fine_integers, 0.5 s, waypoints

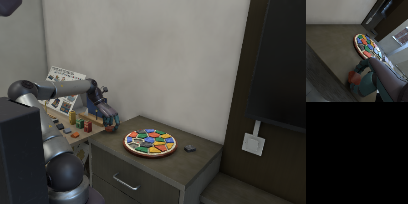R 509 183 24, 0 0 -100, 12 -99 0, 34, tips 15 22 124, 23 70 125, 6 71 125, -10 40 61, -21 39 55. Base. Camera -351 -512 548, 84 44 -32, 48 -87 6
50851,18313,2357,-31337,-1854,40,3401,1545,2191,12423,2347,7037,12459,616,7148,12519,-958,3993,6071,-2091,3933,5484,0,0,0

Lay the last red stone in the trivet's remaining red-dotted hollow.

59648,13351,5658,-30648,-6374,-433,1904,1597,3580,12152,2292,6529,12342,599,6282,12244,-957,4091,5727,-2115,4075,5209,-17,-27,0
